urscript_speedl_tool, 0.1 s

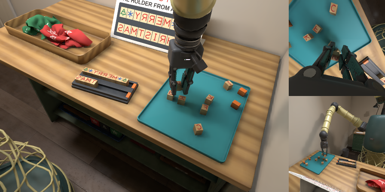R 112 428 450, 1 100 0, -100 1 -9, 23. Base. Camera 523, 1 73 69, 100 -1 0

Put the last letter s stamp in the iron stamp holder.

speedl(in_tool([-0.126, 0.224, 0.006, 0.02, 0.00, -1.34]), a=5)
rq_move(216)
set_base([0.000, 0.000, 0.00])
